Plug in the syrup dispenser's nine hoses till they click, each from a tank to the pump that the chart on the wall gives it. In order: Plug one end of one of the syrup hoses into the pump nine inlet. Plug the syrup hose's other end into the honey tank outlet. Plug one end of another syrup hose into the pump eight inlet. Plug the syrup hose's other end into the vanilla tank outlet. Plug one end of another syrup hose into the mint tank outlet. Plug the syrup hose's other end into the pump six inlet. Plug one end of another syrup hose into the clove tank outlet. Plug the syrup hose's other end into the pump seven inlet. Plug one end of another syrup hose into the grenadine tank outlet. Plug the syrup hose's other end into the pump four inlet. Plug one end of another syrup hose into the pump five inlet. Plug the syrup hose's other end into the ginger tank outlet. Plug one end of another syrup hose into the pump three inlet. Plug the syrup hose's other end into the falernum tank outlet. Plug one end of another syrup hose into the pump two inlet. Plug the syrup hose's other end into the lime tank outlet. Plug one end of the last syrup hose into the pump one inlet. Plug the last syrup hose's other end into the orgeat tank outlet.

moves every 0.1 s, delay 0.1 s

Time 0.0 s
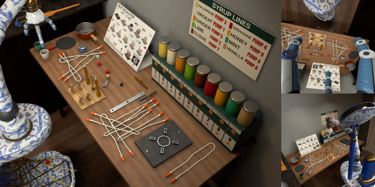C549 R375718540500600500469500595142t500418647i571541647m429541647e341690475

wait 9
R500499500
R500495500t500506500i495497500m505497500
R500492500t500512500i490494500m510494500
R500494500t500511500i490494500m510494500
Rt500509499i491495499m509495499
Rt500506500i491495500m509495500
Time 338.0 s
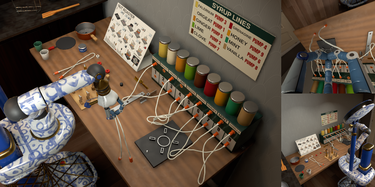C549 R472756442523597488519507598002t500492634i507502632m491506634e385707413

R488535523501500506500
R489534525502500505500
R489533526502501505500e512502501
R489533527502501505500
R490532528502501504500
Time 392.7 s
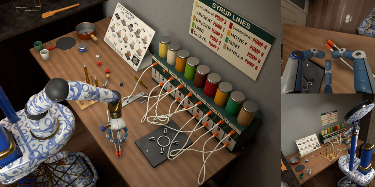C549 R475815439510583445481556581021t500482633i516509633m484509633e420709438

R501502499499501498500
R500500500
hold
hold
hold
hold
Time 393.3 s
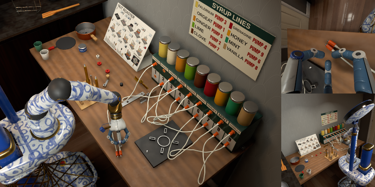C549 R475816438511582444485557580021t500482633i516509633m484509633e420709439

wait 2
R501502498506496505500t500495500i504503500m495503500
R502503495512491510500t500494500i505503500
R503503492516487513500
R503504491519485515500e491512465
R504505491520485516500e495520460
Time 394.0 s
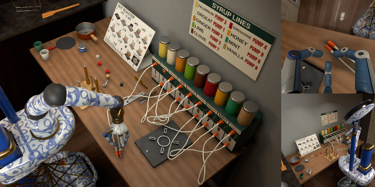C549 R476817436504592461465538585031t500476633i520512633m480512633e417710432

R504505491520485516500e500526462
R504506493520485515500
R503507494518486514500
R503510494512490510500
R502513496506494505500
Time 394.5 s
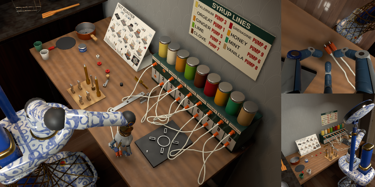C549 R477821433482598493437494578032t500476633i521512633m479512633e418724413

R501516499
R502516500
R509511501500500500500
R515504503
R517499504
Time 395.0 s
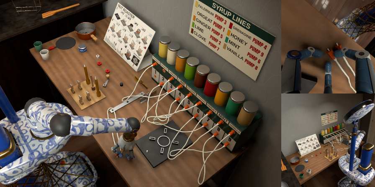C549 R480828433479598496435489575032t500476633i521512633m479512633e423731411

R514494503
R507486502
R500480502499501498500t500504500i498498500m503498500
R495482504493504493500t500506500i496497500m505497500e487478506
R493489506487507487500i496497500e484470512
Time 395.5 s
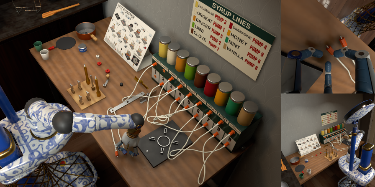C549 R484821434482598494436493576029t500478633i520511633m481511633e425730414

R492493507483509483500t500500499i498499499m502499499e484464522
R492494509481510481500t500502498i496498497m504498497e488464532
R492494510480511481500t500499500i499500500m501499500e493468537
R492495510481511481500t500501500i497499499m503498499e498476538
R493496509484509483500t500502500i496498499m504498499
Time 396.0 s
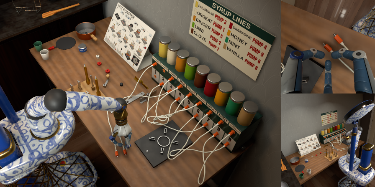C549 R481818438510592462456539581020t500481632i516509631m485508632e418713427

R494497507487507487500t500500501i500500501m500501500
R497498503492504493500t500500501m498502501
R499499501497502498500t500500501
hold
R500500500500500500500
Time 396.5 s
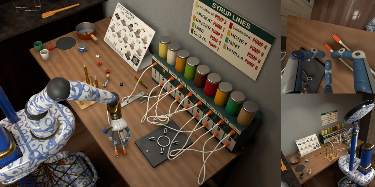C549 R479817440521582447471557577019t500482633i515509632m485509632e419708439

hold
R500501499500501500500
R501508496500505500500
R502515493500508500500
R503519493500508500500
R502518494500507500500
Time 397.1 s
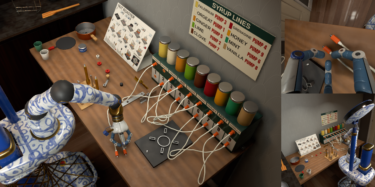C549 R480821438516582445477557579019t500482633i515509632m485509632e423711438

R501516496500504500500
R500514497
R500508499
Rm499500501
Ri496499501m504498501
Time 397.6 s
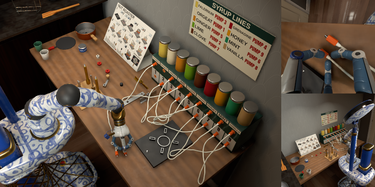C549 R480827437513582444481557580019t500481633i515508632m485508632e428716437

hold
Rt500501500i496499500m504498500
Ri495498500m505498500
Rt500500501i495498500m505498500
Ri495498500m500501500
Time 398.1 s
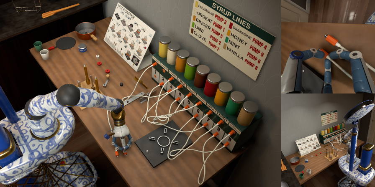C549 R480827437514582444481557580013t500481632i510505633m489505633e428716437

Ri499500499m502500499
Rt500503499i497499497m505499497
Rt500504498i495498496m507497496
hold
R500501499t500504499
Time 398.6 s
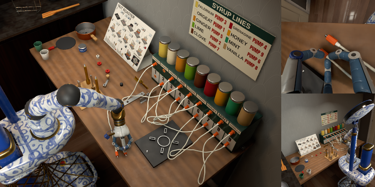C549 R480827437514582444481557580011t500481631i509505632m489505633e428716437

R500497499m506498497
R500494499e497498497
R499491499i495498497
R500490499
R500490500i496499498m505499498
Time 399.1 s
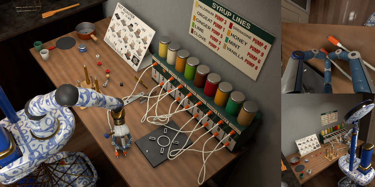C549 R480825436514582444481557580008t500484631i509504632m490504633e427715436

R500493500
R500497500i495499498
Rm505498497
hold
hold
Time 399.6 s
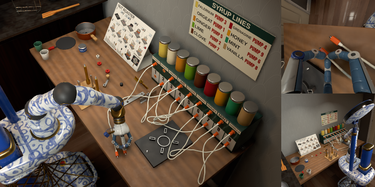C549 R480822436514582444481557580008t500485631i509504633m490504633e425713437

R500489504500498500500t500503499i493497495m508497495
R501477508500495500500i492497495m509497495
R501466512500492500500t500503499i491496494m509496494
R502459516500490500500t500504498i490496493m510496493e474479509
R503458520500489500500i489495493m511495493e474480510
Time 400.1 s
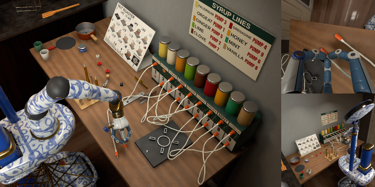C549 R480811440519582446474557578007t500486630i509503633m490504633e419707440

R505460524500488500500t500504498i488495492m512495492e475482512
R507463529500483501500t500503500m513496492
R508467532500479501500t500503500i487496491m514496491
R508470535500478500500t500503499i486496490m515496490
R509473538500477500500t500504499i484495489m515495489
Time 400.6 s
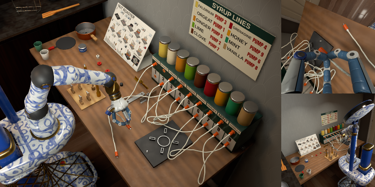C549 R484790456535582454450557565003t500490629i509501633m491501633e405698446

R510476539501478500500t500504498i484495488m516495488e488494505
R510477539501478500500t500505498i483494488e491496502
R508479541500477500500i482494486m518494486e494497502
R507483543500477500500t500506497i482493486m518493486e498499500
R505487545501477500500t500506497i481493485m519493485e502501498
